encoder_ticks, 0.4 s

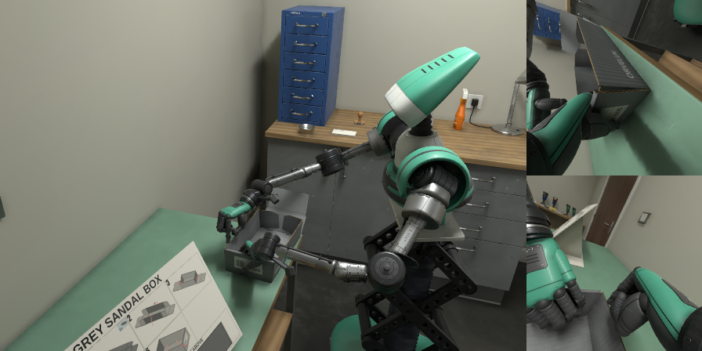R joints 64 6 -64 58 64 -27 0, 643 143 98, 18 44 -88, 70 57 43, 0, tips 21 43 81, 17 46 124, 6 43 74, -10 40 66, -23 38 60. L joints 38 43 -34 84 83 -59 -104, 582 212 28, 60 -4 -80, 18 98 9, 4, tips 14 -50 124, 20 -68 124, 4 -70 124, -13 -70 121, -27 -69 109. Torso joints 263. Base. Camera 438 1374 926, 7 -90 -43, -100 -8 2
2780,2118,1321,2711,2773,1737,2048,0,21,43,81,17,46,124,6,43,74,-10,40,66,-23,38,60,2480,2536,1661,3004,2997,1382,869,4,14,-50,124,20,-68,124,4,-70,124,-13,-70,121,-27,-69,109,263,0,0,2048

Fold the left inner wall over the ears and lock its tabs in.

2633,2182,1373,3053,2224,1542,2551,0,21,44,80,18,47,124,6,43,74,-10,40,67,-22,38,60,2476,2529,1656,2990,2992,1391,857,0,20,-83,104,20,-53,120,5,-63,122,-12,-65,120,-27,-68,109,263,0,0,2048
